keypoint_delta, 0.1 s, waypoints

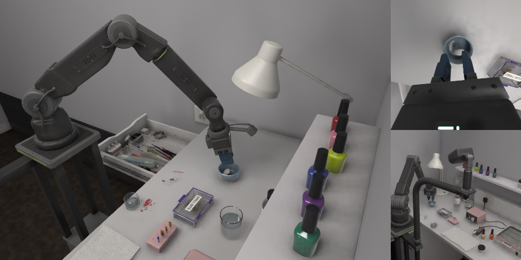R 71 592 749, 23 97 -3, -6 -2 -100, 26. Camera 670, -3 54 84, 100 5 0

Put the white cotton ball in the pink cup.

R503514487503499501499501502
